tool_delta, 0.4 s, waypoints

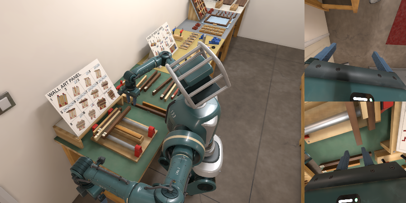R -132 929 993, -1 100 0, -86 0 52, 37. L -227 830 343, 0 100 1, 78 0 -63, 110. Base. Camera 1059, 0 68 73, 100 -1 0

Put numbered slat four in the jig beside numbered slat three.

R353491500501500505500 L500500500500500500500 B500500500
